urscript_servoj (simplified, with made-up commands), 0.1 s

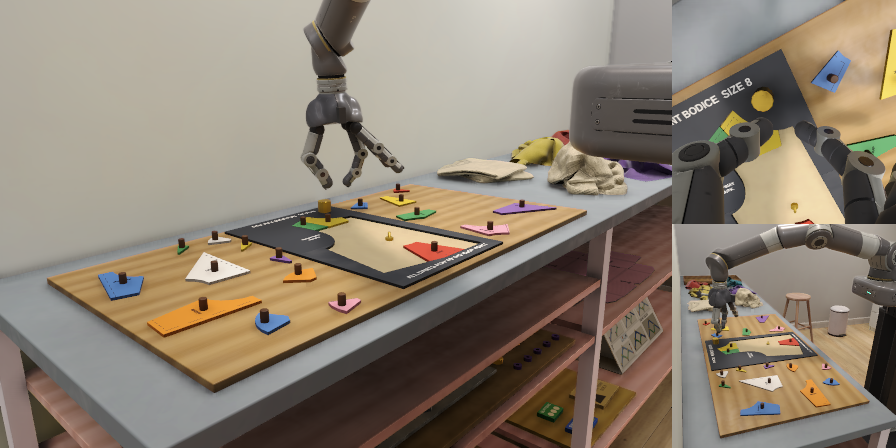R joints -19 73 -47 57 26 76 68, 790 -41 94, 3 -6 -100, -36 -93 4, 22, tips 0 -23 176, 30 125 157, 0 21 178, -30 125 157. Torso joints 808. Base. Camera -153 670 315, 77 -58 -26, -60 -80 -3
servoj([-0.3250, 1.2820, -0.8239, 0.9877, 0.4471, 1.3279, 1.1836])
rq_move(219)
set_thumb([0.000, -0.023, 0.176])
set_index([0.030, 0.125, 0.157])
set_middle([0.000, 0.021, 0.178])
set_ring([-0.030, 0.125, 0.157])
set_torso([0.808])
set_base([0.000, 0.000, 0.0000])

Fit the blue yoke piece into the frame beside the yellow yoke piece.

servoj([-0.2447, 1.3111, -0.8177, 0.9288, 0.4534, 1.3095, 1.1622])
set_index([0.030, 0.124, 0.157])
set_middle([0.000, 0.022, 0.178])
set_ring([-0.030, 0.124, 0.157])
set_base([0.000, 0.000, 0.0002])
